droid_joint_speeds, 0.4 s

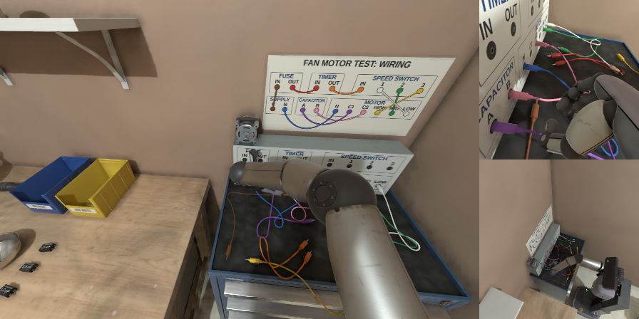R joints 115 -4 37 69 96 83 2, 615 -82 1039, 59 -16 -79, -30 -95 -3, 8, tips 15 25 91, 15 54 92, 6 36 62, -8 34 56. Torso joints 844. Base. Head 6 38. Camera 137 8 1530, 78 8 -61, 10 -100 0

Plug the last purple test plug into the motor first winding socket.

[-0.06, 0.04, 0.02, -0.07, 0.35, 0.40, 0.40, 0.90, 0.000, 0.000, 0.000, 0.000, 0.000, 0.000, 0.000, 0.000, 0.000, 0.000, 0.000, 0.000, 0.000, 0.000, 0.000, 0.000, 0.00, 0.00]
